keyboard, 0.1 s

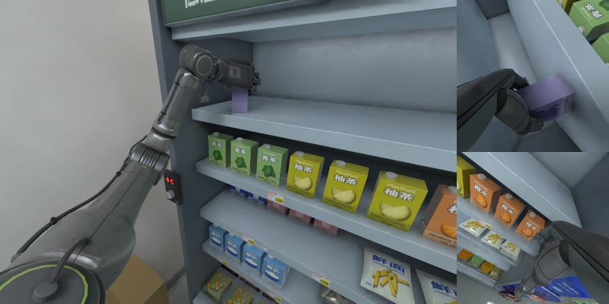R 665 245 58, 0 100 0, 59 0 81, 114, tips 18 -13 147, 25 124 148, 5 125 149, -15 125 145, -33 123 122. L 47 77 772, 10 33 94, -99 0 11, 52, tips 16 -20 148, 25 -90 149, 4 -90 149, -15 -90 145, -33 -90 130. Camera 1682, 0 40 91, 100 0 0

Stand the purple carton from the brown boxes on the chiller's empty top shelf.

L> x15
